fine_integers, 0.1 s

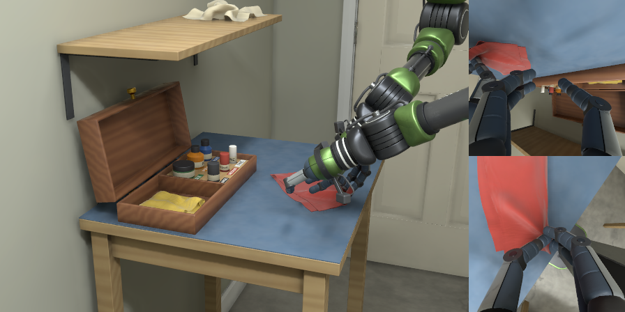R 242 -8 47, 11 -37 -92, -79 -60 15, 0, tips 0 -1 145, 12 3 147, -12 8 148. L 318 129 86, 53 -53 -67, 71 71 0, 35, tips 0 27 145, 12 -25 147, -12 -25 147. Base. Camera 92 1270 559, 30 -90 -33, -95 -31 0
24170,-772,4687,25411,-12216,3782,0,0,-108,14527,1152,288,14688,-1151,820,14785,31849,12893,8598,8932,21595,-3980,3494,0,2665,14539,1152,-2548,14663,-1151,-2531,14696,0,0,0

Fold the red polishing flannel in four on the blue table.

24534,-490,6258,25514,-12563,3599,0,0,1201,13865,1151,-771,14194,-1151,-502,14240,31844,12903,8592,8931,21595,-3983,3512,0,2615,14532,1152,-2576,14657,-1151,-2543,14690,1,1,0
